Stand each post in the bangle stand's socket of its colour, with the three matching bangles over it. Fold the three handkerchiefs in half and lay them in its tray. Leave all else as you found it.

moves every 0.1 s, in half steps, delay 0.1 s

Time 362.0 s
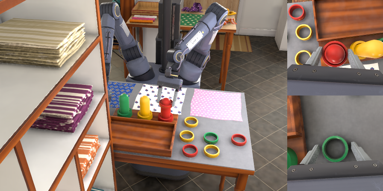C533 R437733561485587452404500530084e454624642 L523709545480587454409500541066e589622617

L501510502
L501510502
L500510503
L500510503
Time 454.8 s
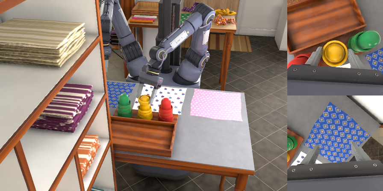C533 R441692611487599493453500588084e449620692 L498706552470587460421501561067e573622616

L501510502
L501510502
L501510502
L501510502
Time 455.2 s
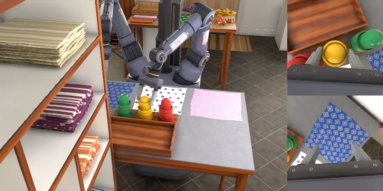C533 R441692611487599493453500588084e449620692 L498709551470587460421501561067e572623616

L501510502
L501510502
L501510502
L501510502
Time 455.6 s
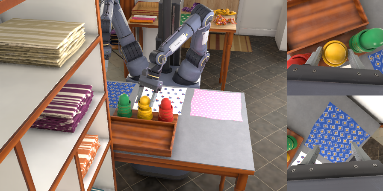C533 R441692611487599493453500588084e449620692 L498711551470587460421501561067e571623615

L503510500
L503510500
L504508502
hold
